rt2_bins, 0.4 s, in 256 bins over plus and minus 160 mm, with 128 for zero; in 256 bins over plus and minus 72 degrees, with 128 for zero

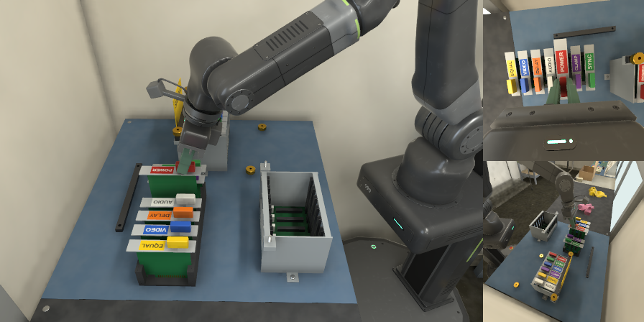R 645 -83 181, 31 -11 -94, -33 -94 0, 12. Camera 713 471 650, -25 -72 -64, -95 32 1

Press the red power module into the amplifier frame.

0 102 151 187 128 128 128 255
